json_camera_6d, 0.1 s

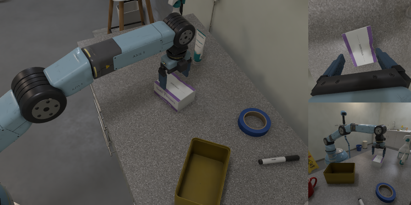R 74 -88 1054, 0 60 80, 81 -47 35, 94. Camera 868, -1 -63 -77
{"arm": {"position": [0.074, -0.088, 1.054], "rotation": [-0.589, -0.642, 0.490, 0.808, -0.472, 0.353], "gripper": 0.094}}

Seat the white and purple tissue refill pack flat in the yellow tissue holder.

{"arm": {"position": [0.074, -0.086, 1.067], "rotation": [-0.644, -0.596, 0.479, 0.765, -0.504, 0.401], "gripper": 0.094}}
